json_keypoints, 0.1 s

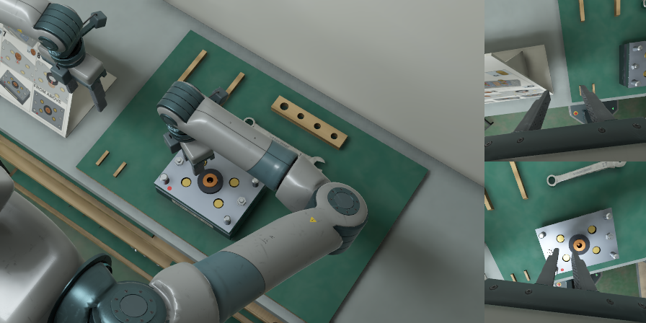R 465 -28 125, 1 0 -100, -42 -91 0, 28. L 447 236 174, 0 0 -100, 0 -100 0, 68. Base. Camera -10 -527 1658, 32 25 -92, 57 -82 -3
{"right": {"points": [463.6, -28.1, 245.0, 474.8, -6.4, 125.1, 454.7, -50.1, 125.0]}, "left": {"points": [447.7, 235.3, 293.9, 447.3, 191.8, 173.7, 447.3, 280.1, 174.1]}, "base": [0.0, 0.0, 0.000]}

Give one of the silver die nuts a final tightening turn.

{"right": {"points": [464.5, -61.8, 249.2, 464.2, -37.6, 129.3, 464.9, -85.7, 129.2]}, "left": {"points": [447.6, 235.3, 294.0, 447.2, 191.9, 173.7, 447.2, 280.2, 174.3]}, "base": [0.2, 0.0, 0.000]}
